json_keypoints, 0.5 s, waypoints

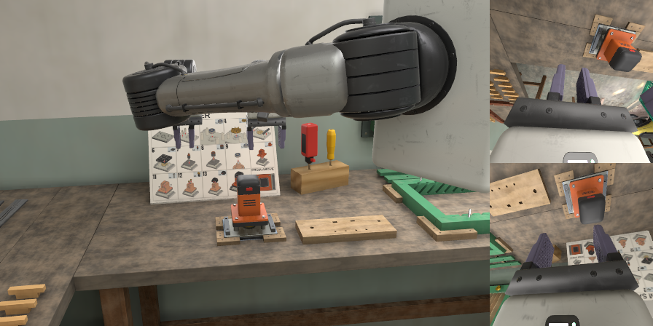R 503 -39 253, -1 1 -100, 61 79 0, 68. L 646 114 259, 0 0 -100, -61 -79 0, 23. Base. Camera -254 717 564, 70 -63 -32, -67 -74 -2
{"right": {"points": [504.7, -39.5, 372.5, 476.1, -73.4, 252.6, 530.3, -3.7, 252.4]}, "left": {"points": [646.0, 114.3, 379.4, 632.8, 97.2, 259.4, 658.9, 131.0, 259.3]}, "base": [0.0, 0.0, 0.000]}

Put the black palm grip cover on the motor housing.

{"right": {"points": [503.7, -39.8, 373.5, 474.5, -74.0, 253.7, 528.7, -4.1, 253.3]}, "left": {"points": [645.9, 114.5, 379.2, 632.7, 97.5, 259.3, 658.9, 131.3, 259.2]}, "base": [-0.1, 0.0, 0.000]}
